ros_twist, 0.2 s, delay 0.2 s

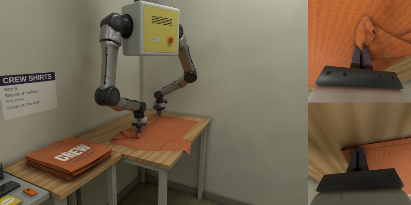R 323 -378 804, 0 0 -100, -94 -35 0, 4. L 81 32 805, 0 0 -100, 73 68 0, 5. Base. Camera -979 863 1302, 72 -66 -21, -67 -74 1

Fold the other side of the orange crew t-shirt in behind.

right_twist: {linear: {x: -0.028, y: -0.009, z: -0.010}, angular: {x: 0.00, y: 0.00, z: 0.00}}
right_gripper: {position: 0.044}
left_twist: {linear: {x: -0.027, y: -0.015, z: -0.004}, angular: {x: 0.00, y: 0.00, z: 0.00}}
left_gripper: {position: 0.045}
cmd_vel: {linear: {x: 0.000, y: 0.000}, angular: {z: 0.00}}
